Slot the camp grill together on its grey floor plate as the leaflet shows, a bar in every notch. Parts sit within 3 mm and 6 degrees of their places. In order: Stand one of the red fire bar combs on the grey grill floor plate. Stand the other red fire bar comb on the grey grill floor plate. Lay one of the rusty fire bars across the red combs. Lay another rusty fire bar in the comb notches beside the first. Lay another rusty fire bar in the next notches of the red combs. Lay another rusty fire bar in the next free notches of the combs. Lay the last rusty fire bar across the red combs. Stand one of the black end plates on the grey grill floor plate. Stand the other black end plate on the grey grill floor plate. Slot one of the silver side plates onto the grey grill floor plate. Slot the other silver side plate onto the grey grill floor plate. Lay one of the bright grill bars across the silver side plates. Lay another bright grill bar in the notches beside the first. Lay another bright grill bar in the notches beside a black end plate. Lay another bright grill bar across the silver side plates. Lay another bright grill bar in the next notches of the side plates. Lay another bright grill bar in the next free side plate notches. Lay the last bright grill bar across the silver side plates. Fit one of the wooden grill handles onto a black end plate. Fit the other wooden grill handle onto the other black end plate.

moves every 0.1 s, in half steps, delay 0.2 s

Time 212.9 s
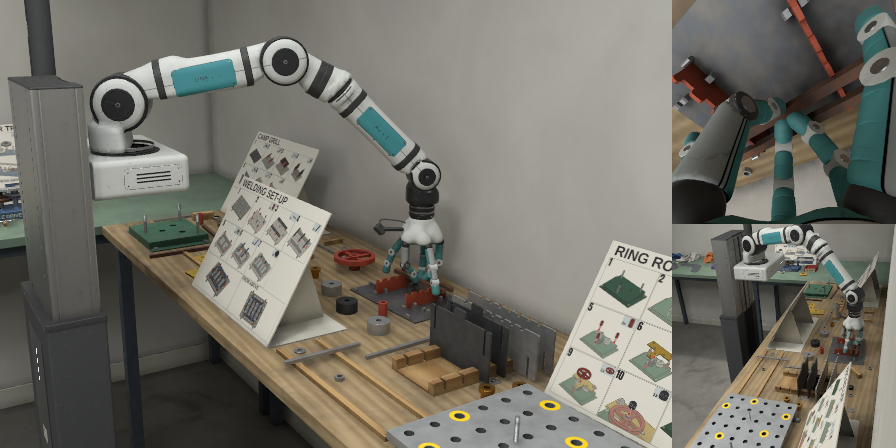C516 R551655671500600500582500557006t500489646i589471645m506509646r493509646l407469644e472529660

Rt500499500m500501500r499500500
R498496500
R498496500t500500499m501501499r499501499
R498496500t500500499
R498494498t500498499m502502500r498503500
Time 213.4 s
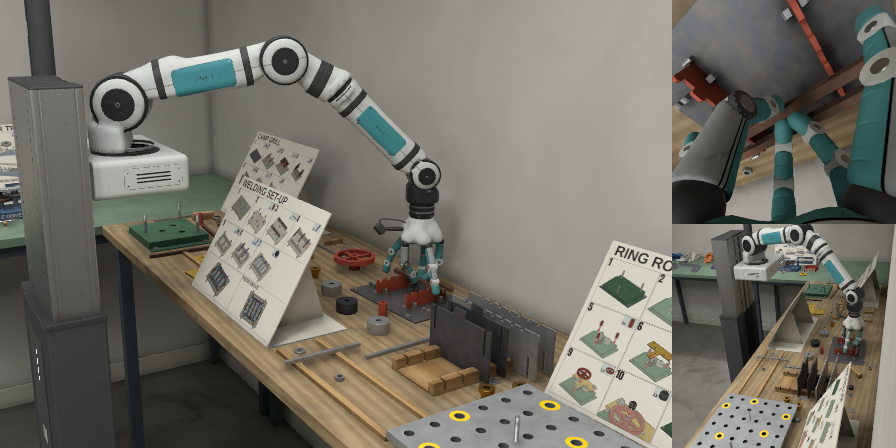C516 R551655671500600500582500557010t500486647i589471645m507510646r492510646l407469644e471528660

R498492498m502503500
R498490498i504499498l496499498
R498490500i510497495l492498495
R498488500i513496492m501501501l489497493
R498488500t500499500i513496492r500501500l490497493
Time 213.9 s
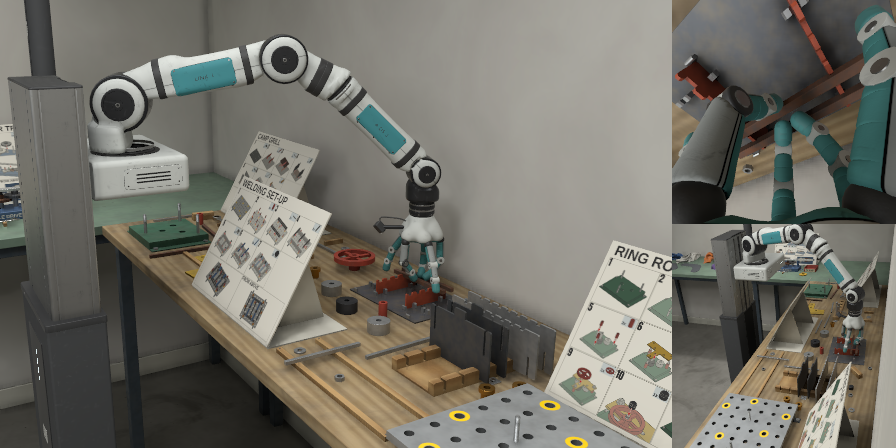C516 R551653671500600500582500557016t500484646i593470643m509513645r490512646l403468642e471527660

Ri512496492l491497493
R498496498i509497493r500501501l492497493
Ri507498494l493498494
Rl496499497
R498494500l498499498
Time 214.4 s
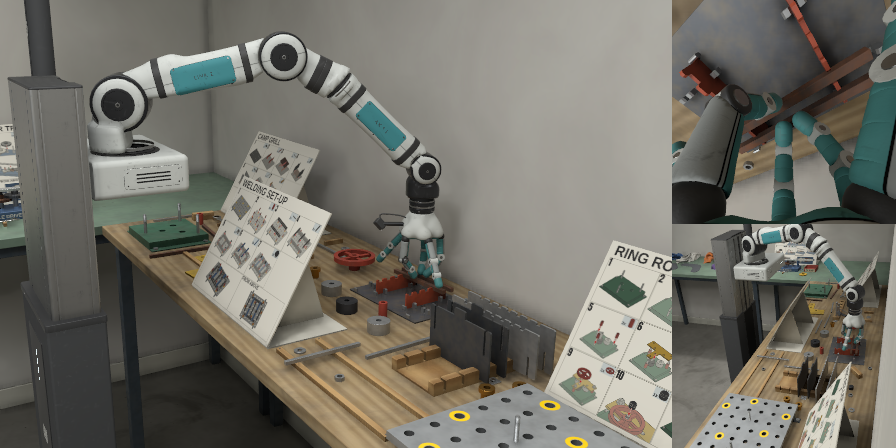C516 R551652671500600500582500557018t500483646i609465633m510514646r490514647l391464633e471526660

R498478500
R498458500
R496434501i504499496l499500499
R489420505
R469422524
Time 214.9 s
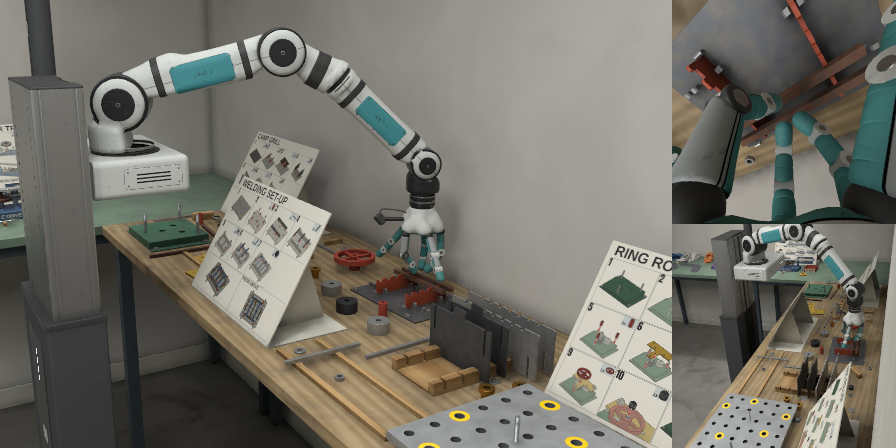C516 R551646671500600500582500557018t500483646i609465632m510514646r490514647l388463630e469520660

R445438543
R429462557500502500500
R421484564
R418496565500502502500
R418496565500502502500
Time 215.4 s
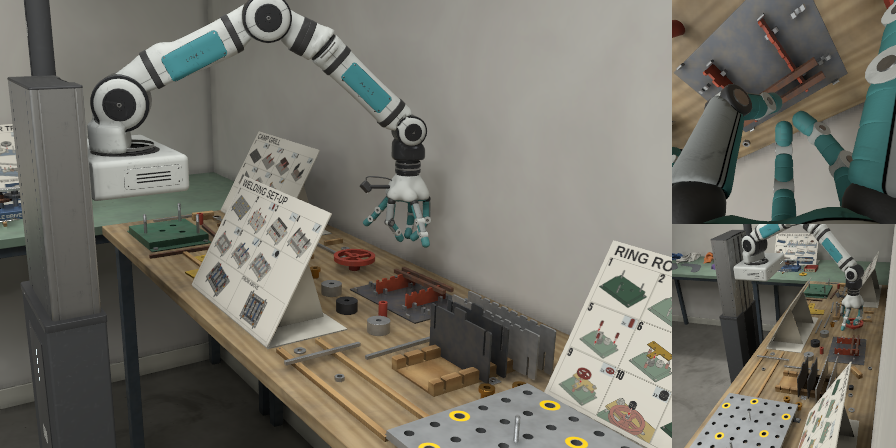C516 R536630684501600500583499556018t500483646i610465632m510514646r490514647l387463629e459502666

R418496565500502502500
R418496565500502500500
R418496565500504500500
R418496565
R419496565500502502500
